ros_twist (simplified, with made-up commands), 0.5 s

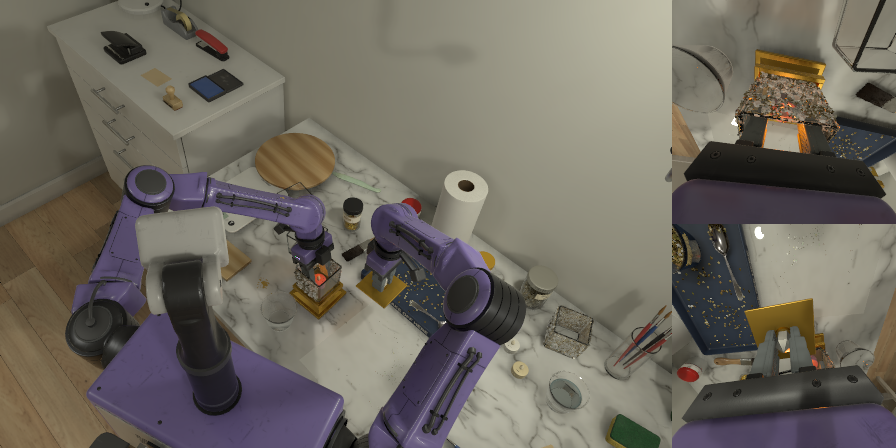R 514 -95 935, 0 0 -100, -96 28 0, 20. L 513 67 844, -6 -20 -98, 96 -28 0, 41. Base. Camera -162 -251 1954, 59 24 -77, 44 -90 5

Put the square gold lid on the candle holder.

right_twist: {linear: {x: 0.000, y: 0.000, z: 0.000}, angular: {x: 0.00, y: 0.00, z: 0.00}}
right_gripper: {position: 0.000}
left_twist: {linear: {x: 0.001, y: 0.000, z: 0.010}, angular: {x: 0.00, y: 0.00, z: 0.00}}
left_gripper: {position: 0.041}
cmd_vel: {linear: {x: 0.000, y: 0.000}, angular: {z: 0.000}}
